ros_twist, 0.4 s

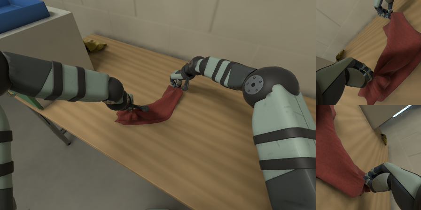R 695 -96 60, 13 -13 -98, 67 74 -1, 0, tips 10 45 100, 18 47 105, 4 51 106, -10 43 102. L 542 117 61, 1 0 -100, -100 -6 -1, 0, tips 11 -42 101, 17 -49 106, 1 -48 105, -11 -42 102. Base. Head 0 49. Camera 134 0 564, 66 0 -75, 0 -100 0

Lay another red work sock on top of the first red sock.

right_twist: {linear: {x: 0.036, y: 0.028, z: -0.046}, angular: {x: -0.04, y: -0.04, z: -0.04}}
right_gripper: {position: 0.000}
right_thumb: {thumb_x: 0.000, thumb_y: 0.000, thumb_z: 0.000}
right_index: {index_x: 0.000, index_y: 0.000, index_z: 0.000}
right_middle: {middle_x: 0.000, middle_y: -0.003, middle_z: -0.001}
right_ring: {ring_x: 0.000, ring_y: 0.000, ring_z: 0.000}
left_twist: {linear: {x: 0.037, y: 0.021, z: -0.046}, angular: {x: 0.00, y: 0.00, z: 0.00}}
left_gripper: {position: 0.000}
left_thumb: {thumb_x: 0.000, thumb_y: 0.000, thumb_z: 0.000}
left_index: {index_x: 0.000, index_y: 0.000, index_z: 0.000}
left_middle: {middle_x: 0.000, middle_y: 0.000, middle_z: 0.000}
left_ring: {ring_x: 0.000, ring_y: 0.000, ring_z: 0.000}
cmd_vel: {linear: {x: 0.000, y: 0.000}, angular: {z: 0.000}}
head: {pan: 0.00, tilt: 0.00}
